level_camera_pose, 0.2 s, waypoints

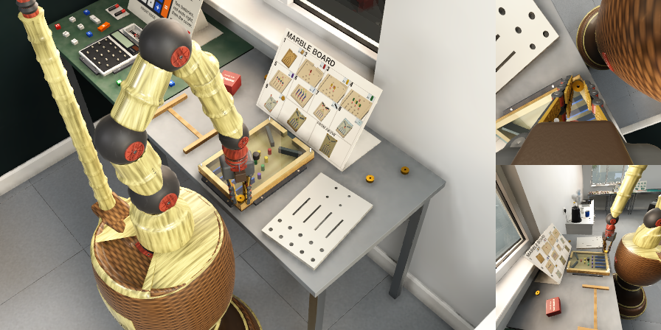R -98 1434 1065, 0 100 0, -97 0 -24, 23. Camera 1499, -4 77 64, 100 5 0
R476859516500600500403500476023

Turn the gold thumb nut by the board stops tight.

R476859516500600500404500527018
